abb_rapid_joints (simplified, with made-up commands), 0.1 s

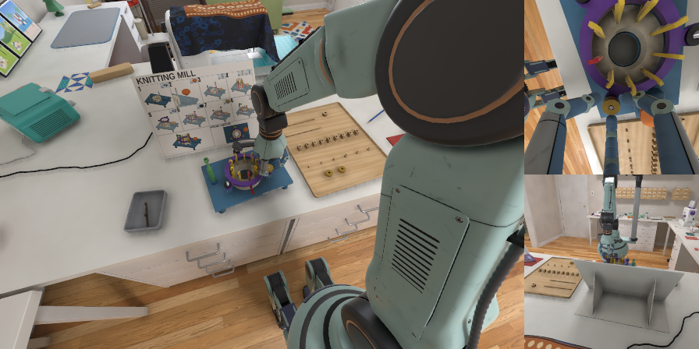R joints -8 10 113 -2 46 46, 403 57 121, 0 0 -100, 80 -60 -1, 36, tips 0 -26 147, 22 13 147, -22 13 146. Torso joints 154. Camera 50 189 642, 53 -16 -83, -30 -96 0
MoveAbsJ [-7.8,9.9,112.9,-1.8,46.2,45.9], v10, fine, tool0;
g_MoveTo 35.6;
Set_thumb [0.0,-26.0,146.8];
Set_index [22.4,12.6,146.6];
Set_middle [-22.2,12.8,146.4];
Set_torso [153.9];

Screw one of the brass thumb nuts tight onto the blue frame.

g_MoveTo 26.4;
Set_thumb [0.0,-20.0,146.9];
Set_index [18.3,10.6,146.6];
Set_middle [-18.2,10.8,146.4];
